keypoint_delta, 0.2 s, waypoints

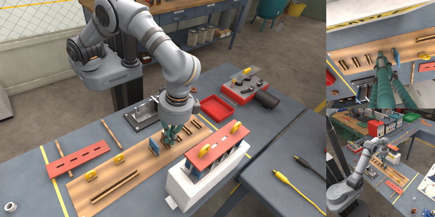R 57 540 384, 0 100 1, -38 0 -93, 8. Base. Camera 595, 4 71 71, 100 -6 0

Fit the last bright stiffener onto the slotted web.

R500496500497500493503500507 B500500500
